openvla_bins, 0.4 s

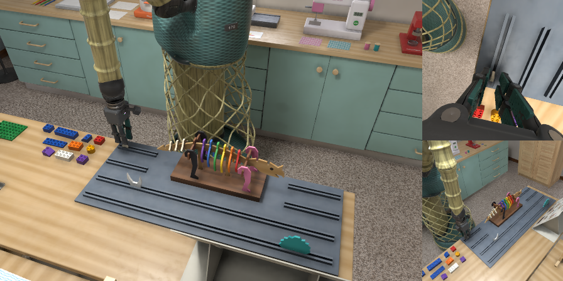R -334 -13 1336, 1 76 65, -33 62 -72, 22. Base. Camera 935, -1 -75 -66

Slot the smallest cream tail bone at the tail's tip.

128 133 133 129 126 126 50 128 128 128
